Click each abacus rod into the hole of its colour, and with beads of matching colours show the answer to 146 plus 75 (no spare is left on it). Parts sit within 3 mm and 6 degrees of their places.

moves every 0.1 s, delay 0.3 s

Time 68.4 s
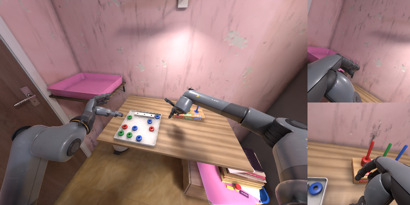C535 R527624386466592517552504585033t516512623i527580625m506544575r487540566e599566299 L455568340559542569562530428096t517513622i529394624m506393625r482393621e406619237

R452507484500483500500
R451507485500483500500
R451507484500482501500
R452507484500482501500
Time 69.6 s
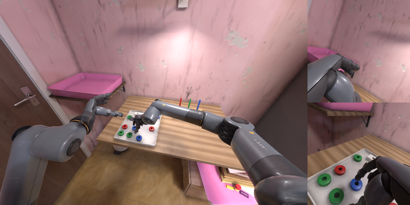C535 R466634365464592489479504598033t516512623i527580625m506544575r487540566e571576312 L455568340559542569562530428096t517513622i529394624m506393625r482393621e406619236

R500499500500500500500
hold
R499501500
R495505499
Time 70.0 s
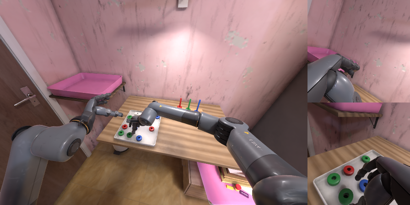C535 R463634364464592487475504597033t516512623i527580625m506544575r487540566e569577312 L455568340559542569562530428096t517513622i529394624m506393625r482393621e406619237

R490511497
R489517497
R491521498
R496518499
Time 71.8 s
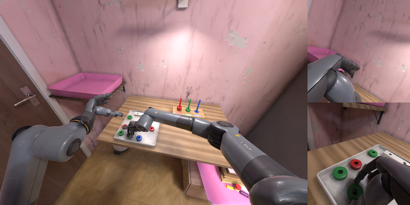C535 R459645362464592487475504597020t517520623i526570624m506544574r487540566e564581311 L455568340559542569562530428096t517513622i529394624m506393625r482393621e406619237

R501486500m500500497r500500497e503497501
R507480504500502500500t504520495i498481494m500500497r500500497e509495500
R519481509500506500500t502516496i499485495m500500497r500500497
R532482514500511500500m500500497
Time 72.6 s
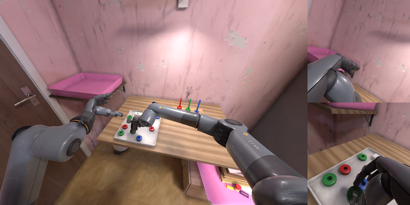C535 R469635367462592492487503599009t515528623i525563624m506544566r487540558e574576311 L455568340560542569562530428096t517513622i529394624m506393625r482393621e406619237

R546481521500517499500t502506499i500494499r500501499
R546482521499517499500t502503499i500496499r500501499
R546482521500518500500t501501500i500498500
R545482521500518500500t501499500i500500499m500500501r500500501
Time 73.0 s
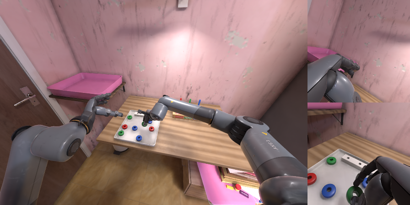C535 R489627377461592502513503599009t516528623i525563624m506545564r487542557e584571308 L455568340560542569562530428096t517513622i529394624m506393625r482393621e406619237

R545481521500517499500t500498500i500501500m500500502r500500502
R546481522500517499500t500498500i500502500m500500503r500499503
R546482522500517500500t500499501i500503502m500499509r500498508
R545482521500517500500i500503501m500499509r500498508
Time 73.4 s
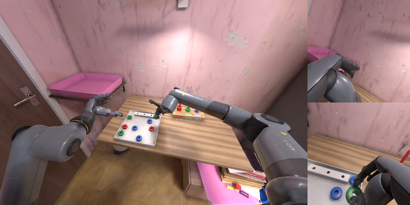C535 R510618387463592512539504592010t517527623i525563624m506545564r486542557e591565305 L455568340559542569562530428096t517513622i529394624m506393625r482393621e406619237

R536486517500514500500m500500507
R518493508500507500500r500500503
Rr500500501
R499500500500500499500
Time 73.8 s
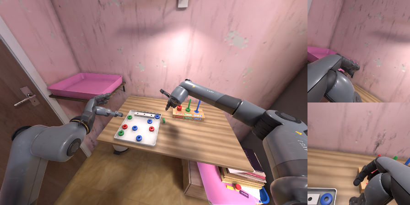C535 R530610396467592521561504579013t517526624i525566625m506543573r487540565e594561303 L455568340559542569562530428096t517513622i529394624m506393625r482393621e406619237

hold
hold
R502508497500501500500t500496500i500504500
R504518493500502500500t500491500i501509500
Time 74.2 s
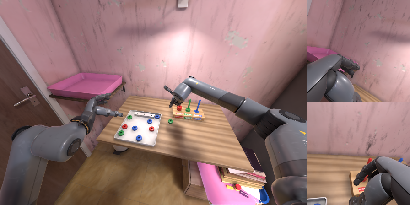C535 R532610397469592522564503577013t517526624i525567625m506544575r487540567e594561303 L455568340559542569562530428096t517513622i529394624m506393625r482393621e406619237

R507529490500504500500t500488500i501512500
R508537488500505500500i501509500
R508540488500505500500
R507539489500505500500
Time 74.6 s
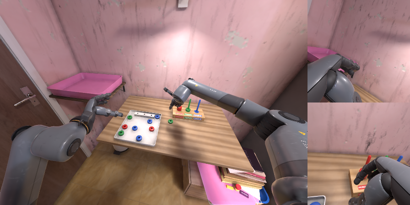C535 R533615395469592523566503575022t517520624i526573625m506544575r487540567e596563302 L455568340559542569562530428096t517513622i529394624m506393625r482393621e406619237

R505530493500504500500t500499500
R502520495500502500500
R500509498
R500503499
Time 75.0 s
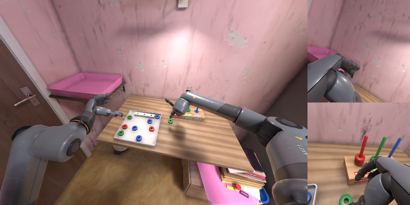C535 R537632391471592525571504570032t517513624i527580625m506544575r487540567e596569300 L455568340559542569562530428096t517513622i529394624m506393625r482393621e406619237

hold
hold
hold
hold
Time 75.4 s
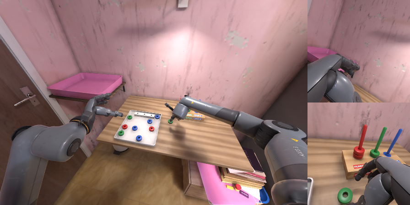C535 R537636390471592525572503569032t517513624i527580625m506544575r487540567e596570300 L455568340559542569562530428096t517513622i529394624m506393625r482393621e406619237

R501500501
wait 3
R495504504
R491510508500501500500
R491517508
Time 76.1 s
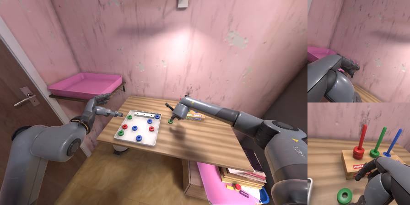C535 R537636390471592525572503569032t517513624i527580625m506544575r487540567e596570300 L455568340559542569562530428096t517513622i529394624m506393625r482393621e406619237

R493521507
R496519504
R499513500
R500506499
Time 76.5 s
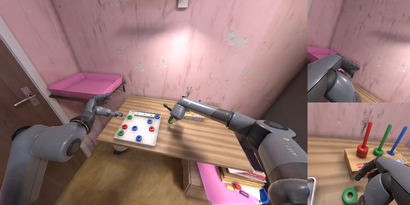C535 R534641393471592525573504569032t517513624i527580625m506544575r487540567e591574303 L455568340559542569562530428096t517513622i529394624m506393625r482393621e406619236

hold
hold
R500500500
Rt500503500i500497500
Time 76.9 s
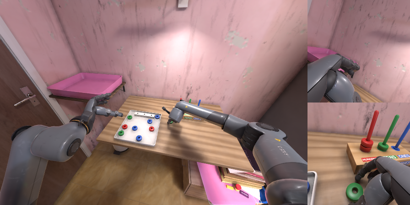C535 R534646394471592526573503569032t517513624i527580625m506544575r487540567e590575303 L455568340559542569562530428096t517513622i529394624m506393625r482393621e406619237

Rt500509500i499492500
Rt500512500i499488500
Rt500501500i500498500
Rt501505499i500495499m500500499r500500499
Rt501513497i499488497m500500497r500500497
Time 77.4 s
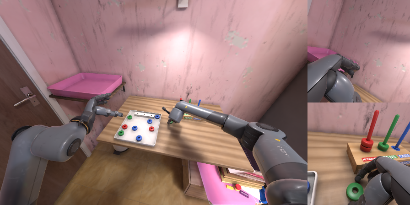C535 R534646394471592526573503569022t517520624i526572625m506544575r487540567e590575303 L455568340559542569562530428096t517513622i529394624m506393625r482393621e406619237

Rt502521495i499480494
Rt502519495m500500497r500500497
R500498500t503520495i498479494m500500497r500500497
R500489500m500500497r500500497
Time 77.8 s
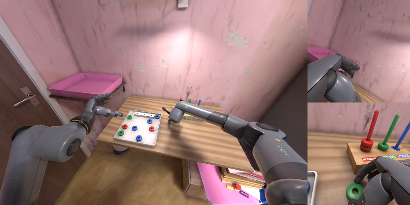C535 R534646394471592526573503569019t516522623i526571625m506544573r487540564e590575303 L455568340559542569562530428096t517513622i529394624m506393625r482393621e406619237

R502477501m500500497r500500497
R509465505500504501500m500500497r500500497
R517458509500507501500
R522455513500509500500m500500497r500501498
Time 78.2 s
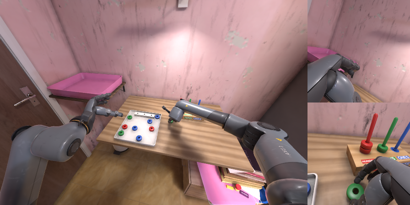C535 R534641394471592526573503569018t515522623i526570625m506544569r487540561e591573303 L455568340559542569562530428096t517513622i529394624m506393625r482393621e406619236

R526456515499510499500
R529458517499510500500
R531460519500510500500t505520495m500501498r500501499
R534465520500510500500
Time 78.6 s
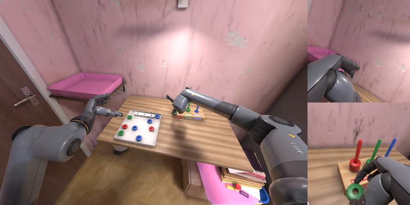C535 R543622399475592529581504559018t515522623i526570625m506544565r487541558e593565304 L455568340559542569562530428096t517513622i529394624m506393625r482393621e406619237

R537468521500510500500
R538475522500509499500
R537481522500509499500
R529491518500507500500
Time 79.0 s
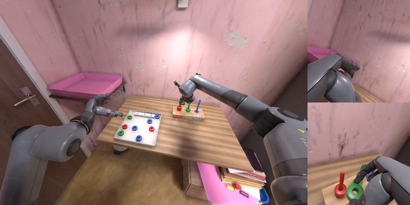C535 R558606408479592532589504546019t516522623i526570625m506545564r487542557e593559305 L455568340559542569562530428096t517513622i529394624m506393625r482393621e406619237

R520500512501505500500
R510502506
hold
hold
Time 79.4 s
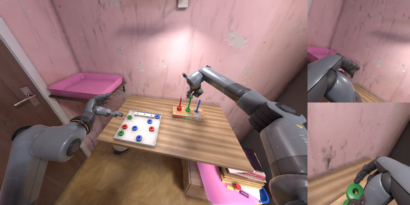C535 R571602416482592534593504536019t516522623i526570625m506545564r487542557e590557307 L455568340559542569562530428096t517513622i529394624m506393625r482393621e406619236

hold
R500505500
R500510501
R500512501
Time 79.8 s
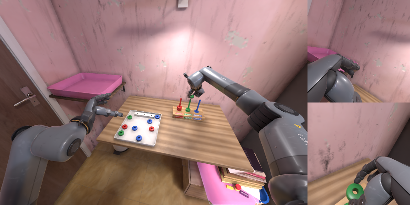C535 R572602416483592535593504536019t516522623i526570625m506545564r487542557e590557307 L455568340559542569562530428096t517513622i529394624m506393625r482393621e406619237

R500512501
R500514500
R499517499
R499526499
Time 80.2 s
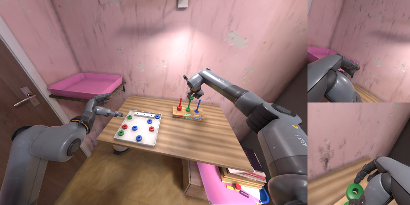C535 R572607417483592535593504536019t516522623i526570625m506545564r487542557e589558307 L455568340559542569562530428096t517513622i529394624m506393625r482393621e406619237

R500534500
R500537500
R500534500
R500526499
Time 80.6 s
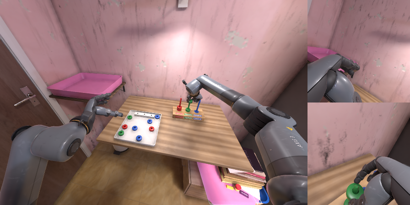C535 R572618417483592535593504536019t516522623i526571625m506545564r487542557e588563307 L455568340559542569562530428096t517513622i529394624m506393625r482393621e406619237

R500517499
R500508500
hold
hold
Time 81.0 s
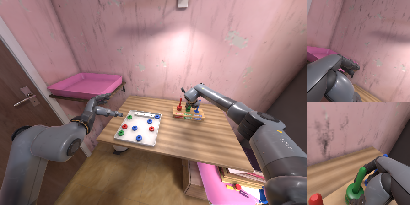C535 R572629416483592535593504536019t516522623i526571625m506545564r487542557e586567308 L455568340559542569562530428096t517513622i529394624m506393625r482393621e406619236

hold
Rt502510498i499489497
R500500500t500499500i500499500
Ri500501500
Rt500499500i500502500
Rt500499500i500502500
R499499498t500498500i500502500
R498493493t501492500i501507500m500499504r500499504e508501495
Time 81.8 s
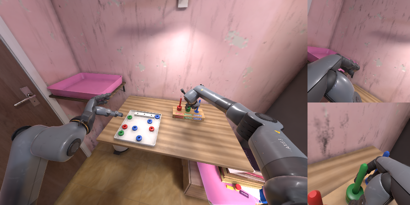C535 R572630417483592535593504536022t516520623i526573625m506545564r487542557e586568308 L455568340559542569562530428096t517513622i529394624m506393625r482393621e406619237

R498486487t501493500m500498507r500499505
R497483479i501505500m500498507r500499505
R494485472500499500500i500501500m500500506r500499505
R482491471m500501504r500499505
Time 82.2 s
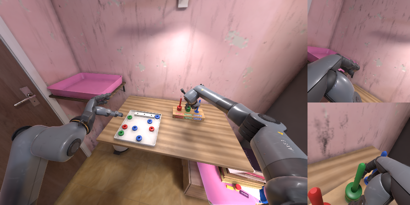C535 R571628414483592535593504536031t516514623i526579625m506544567r487541560e589568306 L455568340559542569562530428096t517513622i529394624m506393625r482393621e406619236

R468497474499498501500m500501503
R457502480499498500500
R453504484499498500500m500500501
R450505488500498500500
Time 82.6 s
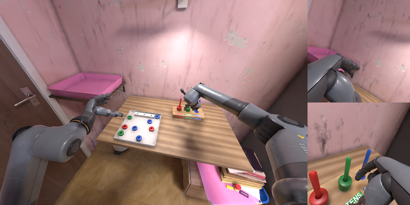C535 R563623402482592535593504538033t517512623i527580625m506544574r487540566e596565302 L455568340559542569562530428096t517513622i529394624m506393625r482393621e405619237

R450506490500498500500
R450506491500497500500
R450507492
R451507492500498500500
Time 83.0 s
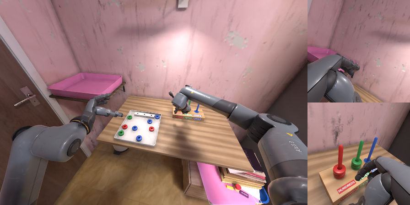C535 R542625396481592534592504540033t517512623i527580625m506544575r487540567e589567306 L455568340559542569562530428096t517513622i529394624m506393625r482393621e406619236

R451508492500498500500
R451508492500498500500
R451509491500498500500e466510508
R453509491500498500500e467508506
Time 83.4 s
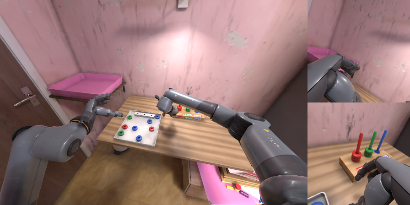C535 R520629393480592534590503543033t517512623i527580625m506544575r487540567e576570311 L455568340559542569562530428096t517513622i529394624m506393625r482393621e406619236

R458510491500498500500e468500506
R469508493e474496505
R480506495500499501500
R491503498
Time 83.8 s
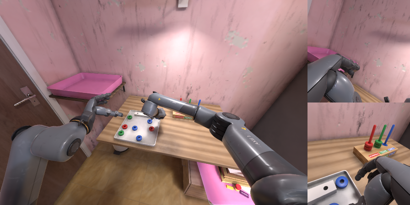C535 R500633389480592533589503546033t517512623i527580625m506544575r487540567e561572315 L455568340559542569562530428096t517513622i529394624m506393625r482393621e406619237

R498501499
hold
hold
R497505505
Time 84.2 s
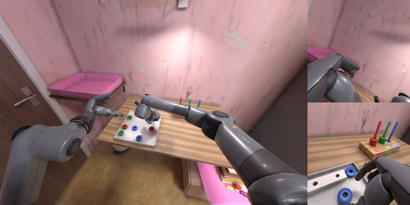C535 R494634388479592533588504547033t517512623i527580625m506544575r487540567e557572315 L455568340559542569562530428096t517513622i529394624m506393625r482393621e406619237

R494512510
R494518511
R495521508e484501500
R497518504
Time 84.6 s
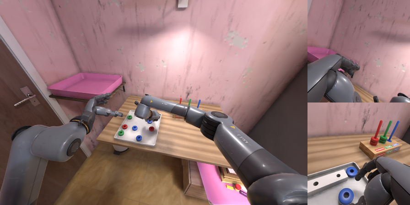C535 R493637390478592533588504547033t517512623i527580625m506544575r487540567e554573315 L455568340559542569562530428096t517513622i529394624m506393625r482393621e406619237

R499512501
R501507500
hold
hold
